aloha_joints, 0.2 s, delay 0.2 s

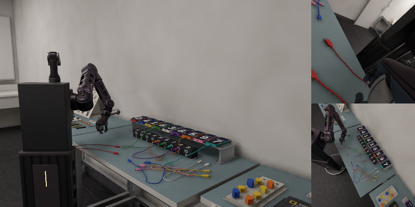R joints 127 -7 145 140 40 44 -49, 196 -248 84, 0 0 -100, -93 37 0, 15, tips 14 20 90, 14 59 91, 5 36 62, -8 34 56, -18 33 50. Torso joints 649. Base. Camera -1469 -525 569, 99 -4 -17, -4 -100 1
[2.215, -0.120, 2.527, 2.444, 0.702, 0.770, -0.855, 0.18, 0.014, 0.020, 0.090, 0.014, 0.059, 0.091, 0.005, 0.036, 0.062, -0.008, 0.034, 0.056, -0.018, 0.033, 0.050, 0.649, 0.000, 0.000, 0.000]

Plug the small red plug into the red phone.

[2.224, -0.123, 2.524, 2.445, 0.691, 0.777, -0.847, 0.19, 0.014, 0.019, 0.090, 0.014, 0.059, 0.091, 0.005, 0.036, 0.062, -0.008, 0.034, 0.056, -0.018, 0.033, 0.049, 0.649, 0.000, 0.000, 0.000]
